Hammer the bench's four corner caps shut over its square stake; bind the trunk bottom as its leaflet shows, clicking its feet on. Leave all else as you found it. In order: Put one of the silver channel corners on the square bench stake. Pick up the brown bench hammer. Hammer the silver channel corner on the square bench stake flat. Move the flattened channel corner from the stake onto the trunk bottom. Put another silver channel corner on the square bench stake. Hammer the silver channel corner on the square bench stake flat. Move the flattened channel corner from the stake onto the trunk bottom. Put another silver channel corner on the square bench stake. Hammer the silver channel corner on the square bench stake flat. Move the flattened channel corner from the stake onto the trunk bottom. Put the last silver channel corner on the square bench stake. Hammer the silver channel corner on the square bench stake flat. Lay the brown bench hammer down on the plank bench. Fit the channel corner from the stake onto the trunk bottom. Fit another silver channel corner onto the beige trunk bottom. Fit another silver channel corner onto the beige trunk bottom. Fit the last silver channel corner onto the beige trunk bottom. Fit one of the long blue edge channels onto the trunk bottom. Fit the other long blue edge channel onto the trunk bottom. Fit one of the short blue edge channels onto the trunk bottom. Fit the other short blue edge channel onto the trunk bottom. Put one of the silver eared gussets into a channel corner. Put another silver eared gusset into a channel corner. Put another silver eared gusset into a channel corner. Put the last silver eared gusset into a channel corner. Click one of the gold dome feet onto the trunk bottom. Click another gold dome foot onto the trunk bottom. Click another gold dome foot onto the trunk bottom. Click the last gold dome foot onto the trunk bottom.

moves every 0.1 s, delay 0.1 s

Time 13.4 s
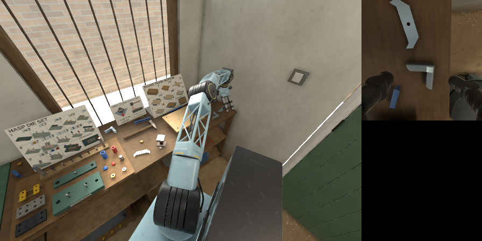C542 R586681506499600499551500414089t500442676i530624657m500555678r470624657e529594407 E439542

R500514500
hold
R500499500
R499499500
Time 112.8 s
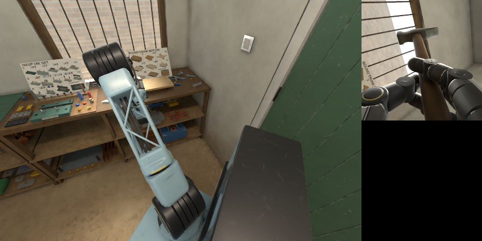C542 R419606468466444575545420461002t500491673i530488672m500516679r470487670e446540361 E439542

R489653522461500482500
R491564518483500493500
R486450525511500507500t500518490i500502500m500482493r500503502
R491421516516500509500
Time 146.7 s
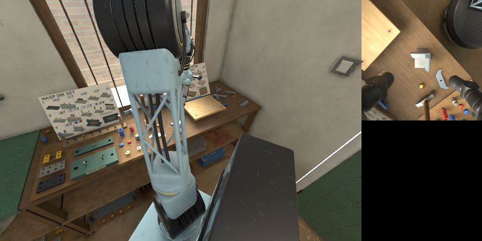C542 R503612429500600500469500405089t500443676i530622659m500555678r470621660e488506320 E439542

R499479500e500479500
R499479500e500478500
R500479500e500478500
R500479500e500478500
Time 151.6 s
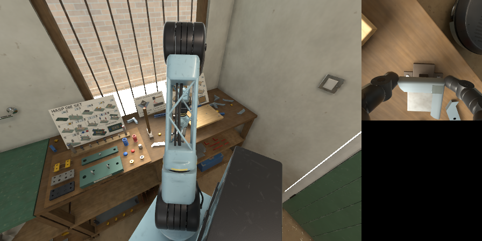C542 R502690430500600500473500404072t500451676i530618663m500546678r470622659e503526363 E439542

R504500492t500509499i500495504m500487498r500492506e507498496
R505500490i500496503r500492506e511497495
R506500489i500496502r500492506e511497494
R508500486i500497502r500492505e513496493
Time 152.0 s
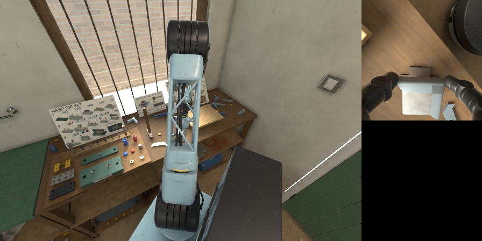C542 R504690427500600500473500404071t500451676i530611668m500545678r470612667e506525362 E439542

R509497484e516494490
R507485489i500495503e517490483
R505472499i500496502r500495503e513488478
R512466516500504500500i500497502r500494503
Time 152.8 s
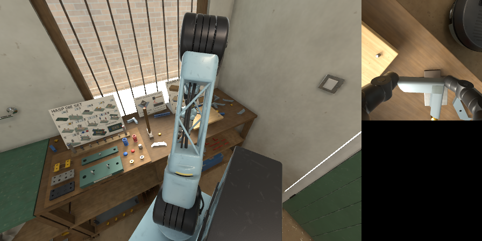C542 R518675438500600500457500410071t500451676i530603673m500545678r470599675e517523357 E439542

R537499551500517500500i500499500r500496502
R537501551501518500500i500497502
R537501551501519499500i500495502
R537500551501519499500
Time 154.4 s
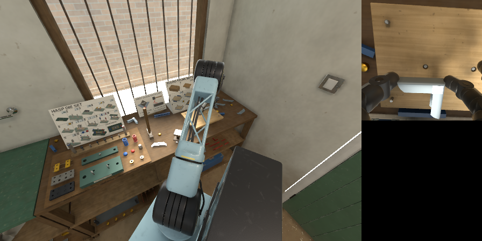C542 R557680493500600500413500451071t500452676i530595676m500546678r470594676e530561392 E439542

hold
R499506501
R498512502
R499514502
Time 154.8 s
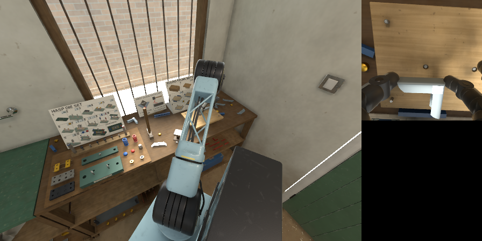C542 R556682493500600500413500451071t500452676i530595676m500546678r470594676e530562392 E439542

R499511501
R500509500
R500508500
R500505500
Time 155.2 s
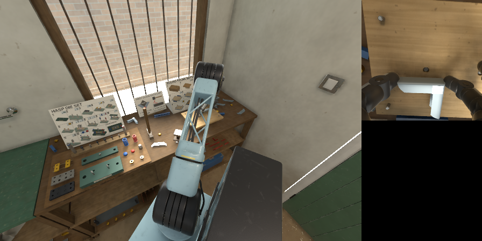C542 R556686494500600500413500451071t500452676i530595676m500546678r470594676e531565393 E439542

Rt500506499m500490499
Rt500502500m500497500
Rt500499500m500501500
hold
Rt500499500
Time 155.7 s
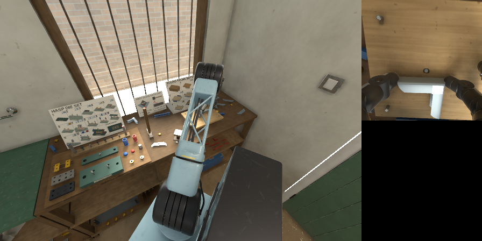C542 R556687494500600500413500451073t500451676i530595676m500547678r470594676e531565394 E439542

Rt500499500m500501500
Rt500497501m500503500
Rt500496501m500504500
Rt500496501i500502499m500503500r500502499
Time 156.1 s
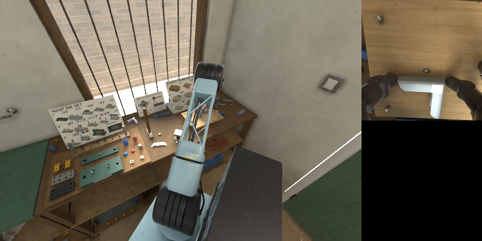C542 R556687494500600500413500451078t500449676i530595676m500549678r470594676e531565394 E439542

Rt500492500i500512494m500504500r500513494
R500498500t500492500
R500489500m500502500
R499478500500501500500t500487499i500520485m500502500r500520485
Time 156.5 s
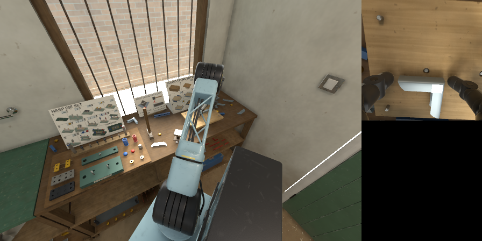C542 R556686494500600500413500451089t500441677i530606671m500553678r470606671e531565393 E439542

R496472499500503500500t500493499
R491473499500506500500t500500499
R477482498500513500500t500508499
R462490498500522500500t500505500
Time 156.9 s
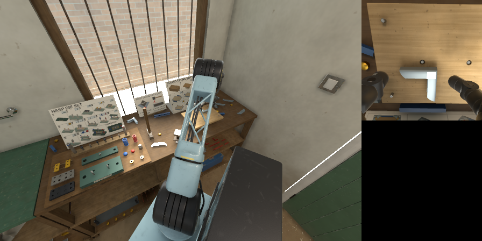C542 R554676493500600501410500457097t500435676i530623658m500554678r470623658e529560391 E439542

R450496497499529500500t500506500i500500501m500495500r500499501
R448498497499533499500t500501500i500501500m500501500r500501499
R450499497500535499500m500501500e457491500
R451499497500536500500t500503500r500501499e458493500
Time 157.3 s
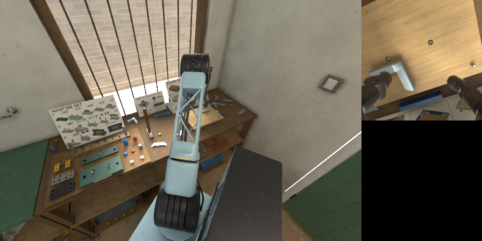C542 R531674492500600500400500505091t500440676i530625657m500554678r470624657e511553390 E439542

R453499498500537500500
R456500497500536500500
R457500497500536500500
R459500497500536500500
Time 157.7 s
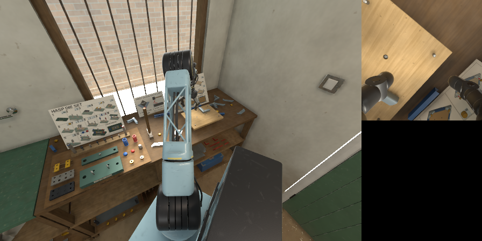C542 R513674490500600500416500555089t500442676i530625657m500554678r470625657e496552389 E439542

R459499498500536500500
R460500498500536500500
R461500497500536500500
R461500497500536500500
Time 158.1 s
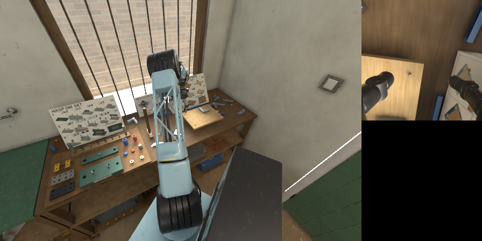C542 R496674489500600500455500589089t500443676i530625657m500554678r470625657e482552388 E439542

R461500498500536500500
R462500498500537500500
R462500498500537500500
R462499498500536500500
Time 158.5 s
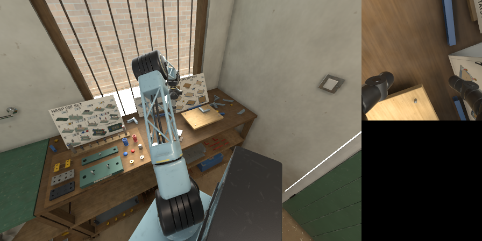C542 R481674488500600500507500600089t500443676i530625657m500554678r470625657e468553385 E439542

R462499498500536499500
R463500497500536499500
R462500498500536500500
R462499498500536500500
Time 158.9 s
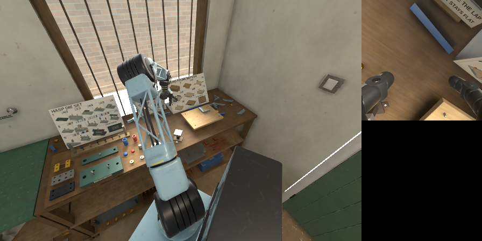C542 R465674487500600500556500583089t500443676i530625657m500554678r470625657e456557383 E439542

R461500498500536500500e468512492
R460501497501536500500
R460500497501536500500
R461500498500536500500
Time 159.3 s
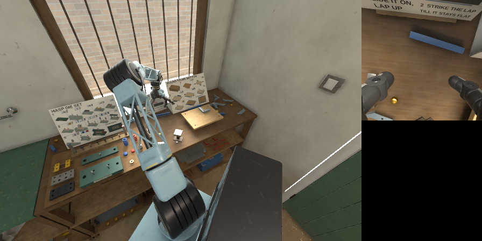C542 R451674486500600500587500549089t500443676i530625657m500554678r470625657e446560380 E439542

R459500499500536500500
R457500498500536500500
R456499497501536500500
R455500497500536500500
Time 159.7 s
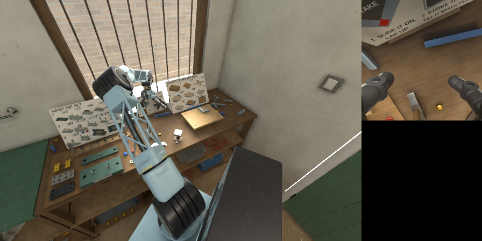C542 R431674485500600500600500492089t500443676i530625657m500554678r470625657e432567376 E439542

R452502497500536500500
R451505497500536500500
R451513497501535500500e473527493
R455521498501532500500
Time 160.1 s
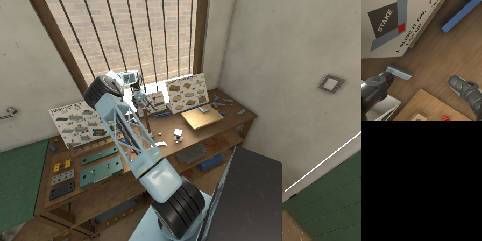C542 R414675483500600500586500449089t500443676i530625657m500554678r470625657e424573373 E439542

R466532499500525500500
R480537499500517501500
R492535499500509501500
R497527500
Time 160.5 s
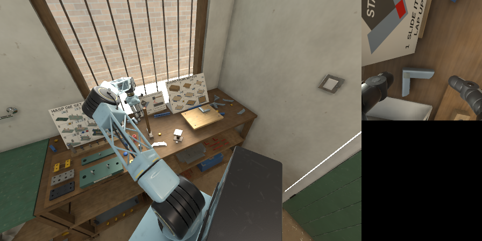C542 R401690482500600499564500423089t500443676i530625657m500554678r470625657e416587373 E439542

R500515500501500500500
R500506500
hold
hold
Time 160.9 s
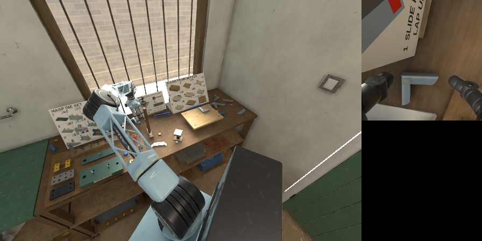C542 R401694482500600500564500423089t500443676i530625657m500554678r470625657e415589374 E439542

hold
hold
R497509498
R494517497
R493520497
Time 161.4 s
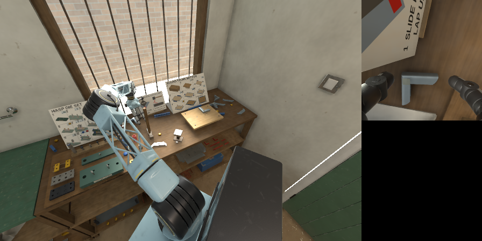C542 R400696482500600500564500423089t500443676i530625657m500554678r470625657e414591374 E439542

R495516498
R498513499
R499511500
R500507500
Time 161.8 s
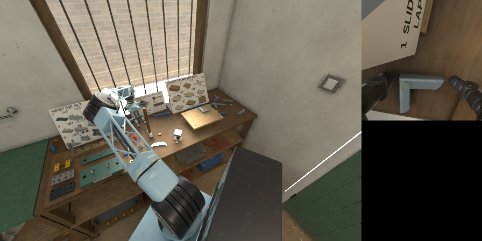C542 R398702481500600500564500423089t500443676i530625657m500554678r470625657e414593374 E439542

Rt500501500m500498500
Rt500505500m500495500
R500500500t500508500m500491500
Rt500511500m500495500
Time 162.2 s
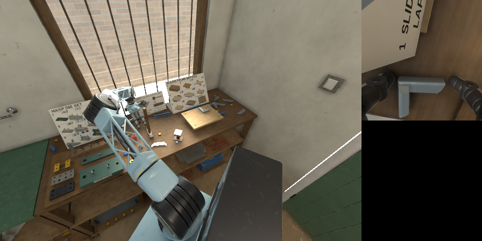C542 R398704481500600500564500423084t500445676i530625657m500552678r470625657e414594374 E439542

Rt500505500m500495500
Rt500505500m500495500
Rt500501500m500496500r500499501
Rt500504499i500497503m500491499r500495504
Rt500508499i500492507m500487498r500493506
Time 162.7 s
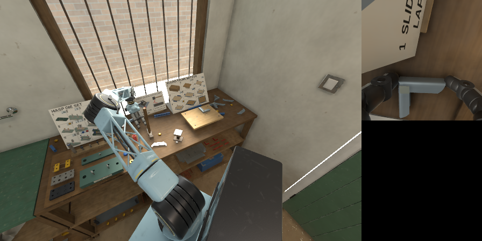C542 R399704481500600500564500423073t500451676i530624657m500547678r470623658e414594374 E439542

Ri500491508r500492506
R500499500t500509499i500491507m500487498r500492506
R500495500i500491506m500487499r500492506
R500489500i500493505r500492505
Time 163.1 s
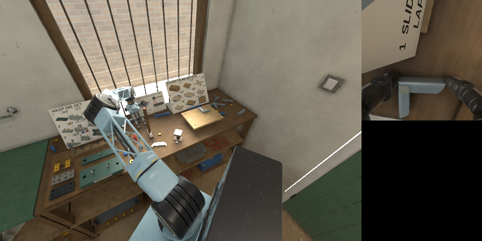C542 R399704481500600500564500423071t500451676i530613667m500546678r470613666e414594374 E439542

R500485500i500492505r500492505
R500482500i500492505r500492505e499493497
R500473500r500492505e500489496
R500463500i500495503r500492505e502482494
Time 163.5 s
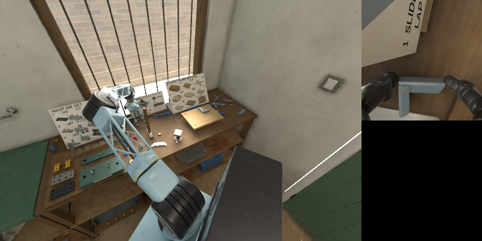C542 R399696481500600500564500423071t500451676i530604672m500546678r470604672e414590372 E439542

R501450498i500496502r500492504e505475493
R502441498e507470491
R504436496e508469490
R506435495499498500500i500498501r500498501e509469490
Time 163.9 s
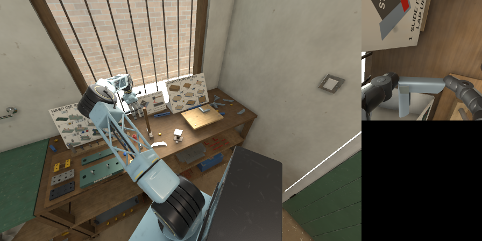C542 R399676481500600501564501423071t500451676i530600674m500546678r470596676e415582370 E439542

R508438493499491500500e510469490
R510439492499483500500
R513441488499475500500
R517443485499469500500
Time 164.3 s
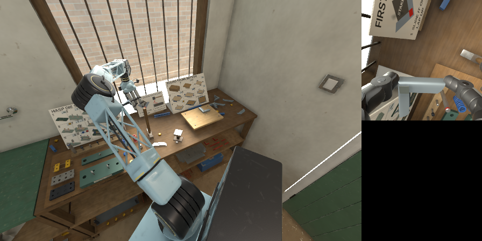C542 R404648477499600500579500439071t500451676i530599675m500546678r470595676e422564364 E439542

R522449480499465500500
R526456477500464500500
R531468473500464500500
R534479470499464499500
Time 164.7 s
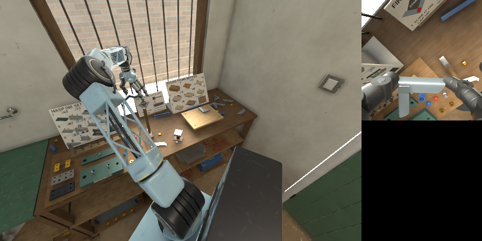C542 R414630468499600501599501486071t500451676i530598675m500546678r470595676e430546354 E439542

R536489469499465499500
R536496469499465499500e523468475
R537499470499464500500e525471477
R536500471499464500500e528472480
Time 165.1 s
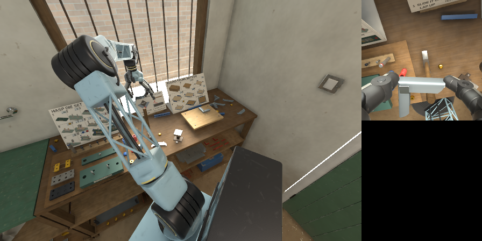C542 R429627456499600500593501537071t500451676i530598675m500546678r470595676e441531344 E439542

R536499473499464499500
R536499473499465499500
R535500473499465499500
R535500474499464500500
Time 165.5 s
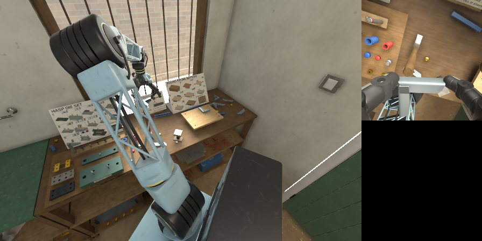C542 R442627446500600500568500574071t500451676i530598675m500546678r470595676e451523338 E439542

R536499474500464500500
R536499475500464500500
R538499475499465499500
R538500476499465499500
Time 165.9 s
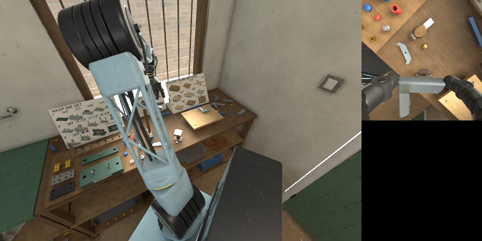C542 R459627434500600500516500599071t500451676i530598675m500546678r470595676e469513328 E439542

R539500477499465500500
R540499476499464500500
R542500477499464500500
R542504479500464500500
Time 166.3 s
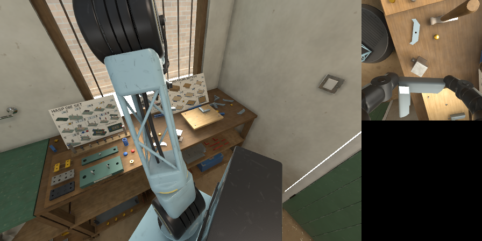C542 R476627425500600500465500594071t500451676i530598675m500546678r470595676e481508321 E439542

R539516482500465500500
R533529486499466499500
R525542490499467499500
R518550493500466500500
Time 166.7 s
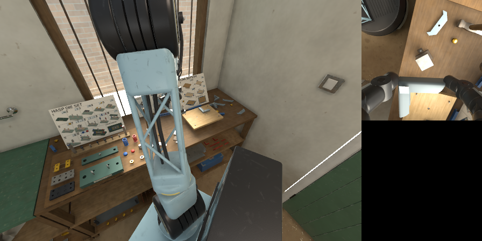C542 R489635420500600500428500570071t500451676i530598675m500546678r470595676e486507320 E439542

R513556495500467500500
R509559497500470500500
R506562498500479500500
R504562498501490500500
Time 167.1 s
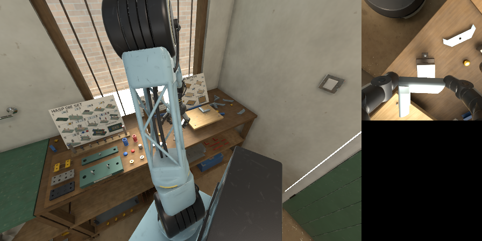C542 R494659418500600499405500532071t500451676i530598675m500546678r470595676e484511331 E439542

R502560499501497500500
R501555499e491522541
R501544499
R500532500
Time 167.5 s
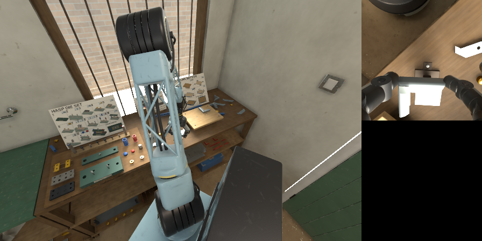C542 R495683417500600499404500527071t500451676i530598675m500546678r470595676e480520349 E439542

R500517500
hold
R499500500
hold
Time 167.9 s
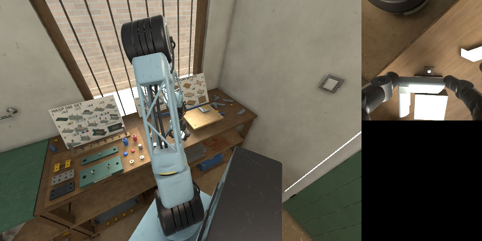C542 R495690418500600500404500527071t500451676i530598675m500546678r470595676e480524356 E439542

hold
hold
R498501502502500500500
R496502505503500500500
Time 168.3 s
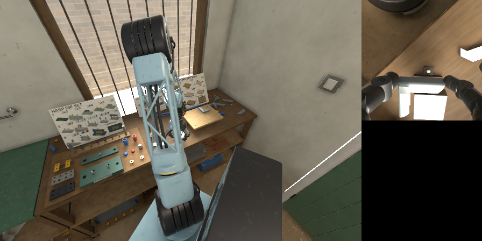C542 R495690418500600501404500527071t500451676i530598675m500546678r470595676e480524356 E439542

R495502507
R495500508
R495500508
R494500509
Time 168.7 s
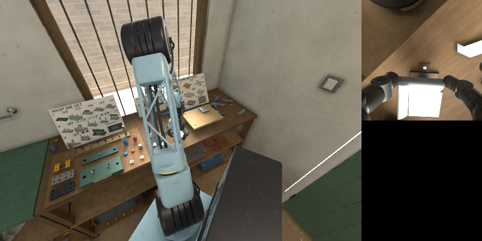C542 R493690421500600503404499527071t500450676i530598675m500545678r470595676e479524357 E439542

R493500511
R495500512t500509499i500499500m500490498
Rm500493499
R500499508t500507500i500501499m500496500r500502499
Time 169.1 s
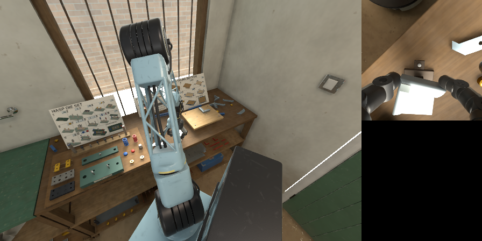C542 R491690423500600502403499526060t500454676i530597675m500537677r470595676e477526359 E439542

R500499508t500503500i500508496m500501500r500509495
Rt500496501i500517490m500510501r500519490
Rt500491500i500521486m500516501r500521487
Rt500491500i500519486m500516501r500520485
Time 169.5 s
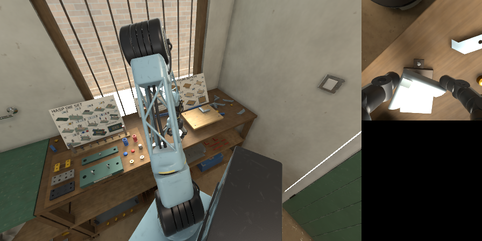C542 R491690424500600502403499526074t500449676i530612667m500546678r470613667e478526359 E439542

Rt500493499m500511499
Ri500506495m500504499r500512490
Rt500499500
R500499500m500499500r500505496
